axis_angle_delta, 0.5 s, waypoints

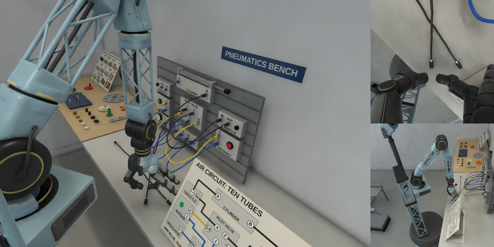R 411 -140 84, 1 -2 -100, 28 -96 2, 15, tips 0 -21 158, 30 124 157, 0 18 160, -30 125 157. Base. Camera -202 -471 769, 84 25 -49, 31 -95 5

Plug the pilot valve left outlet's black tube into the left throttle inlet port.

position: 2.9 0.9 -7.9; rotation: -0.27 -0.13 0.96 3.1; thumb: 0.0 -0.1 0.0; index: 0.0 0.0 0.0; middle: 0.0 0.0 0.0; ring: 0.0 0.0 0.0
base: 0.0 0.0 0.0
